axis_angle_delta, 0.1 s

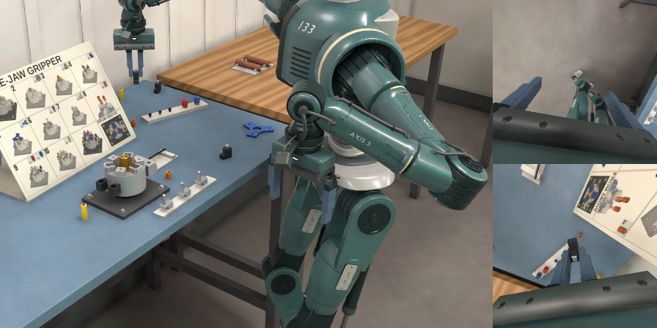R 456 -426 182, 0 0 -100, 100 -9 0, 15. L 232 420 238, -1 0 -100, 58 -82 0, 110. Base. Camera 603 1492 945, -21 -85 -48, -97 23 3

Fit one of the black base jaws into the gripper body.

right position: 1.0 6.4 0.1; rotation: -0.01 -0.05 -1.00 2.2; gripper: 1.0
left position: 0.0 0.0 0.0
base: 0.0 0.0 0.0
